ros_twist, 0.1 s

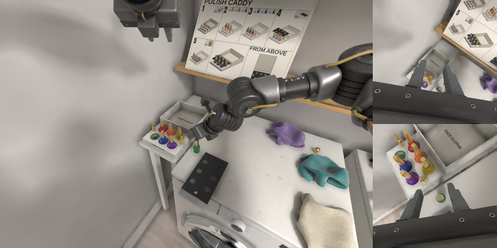R 582 -67 110, 50 34 -80, 56 -83 0, 50. L 565 36 469, 78 -8 -63, -11 -99 -1, 35. Base. Head -3 41. Camera 134 -6 557, 75 -4 -66, -5 -100 0

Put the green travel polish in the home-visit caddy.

right_twist: {linear: {x: -0.007, y: -0.026, z: -0.054}, angular: {x: 0.00, y: 0.00, z: 0.00}}
right_gripper: {position: 0.050}
left_twist: {linear: {x: 0.000, y: 0.000, z: 0.000}, angular: {x: 0.00, y: 0.00, z: 0.00}}
left_gripper: {position: 0.035}
cmd_vel: {linear: {x: 0.000, y: 0.000}, angular: {z: 0.00}}
head: {pan: 0.00, tilt: 0.00}
